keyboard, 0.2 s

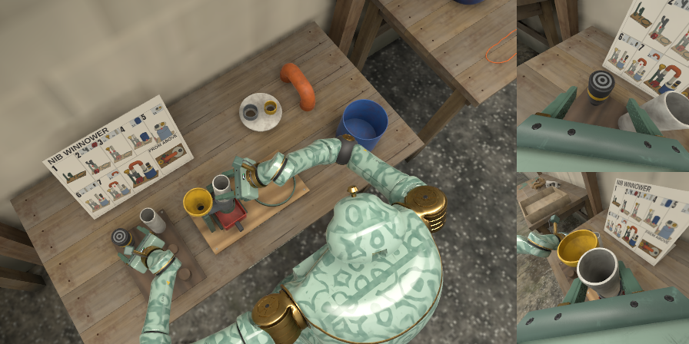R -110 1188 373, -81 59 -6, -7 1 100, 49. L -404 1366 244, -67 60 43, 53 -2 85, 90. Base. Camera 1495, 0 94 33, 100 0 0

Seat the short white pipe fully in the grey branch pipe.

R> f5 w1 x16
